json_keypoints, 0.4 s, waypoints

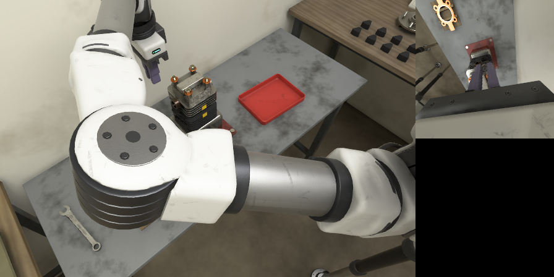R 764 99 1009, 1 -1 -100, 100 -5 1, 12. Base. Camera 305 287 1458, 45 -32 -84, -63 -77 -4
{"arm": {"points": [762.3, 100.5, 1128.8, 747.8, 100.2, 1008.6, 779.9, 98.7, 1009.0]}, "base": [0.0, 0.0, 0.000]}

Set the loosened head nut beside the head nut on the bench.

{"arm": {"points": [762.7, 203.5, 1120.5, 756.4, 209.9, 1000.4, 771.3, 196.4, 1000.6]}, "base": [-0.1, 0.2, 0.000]}
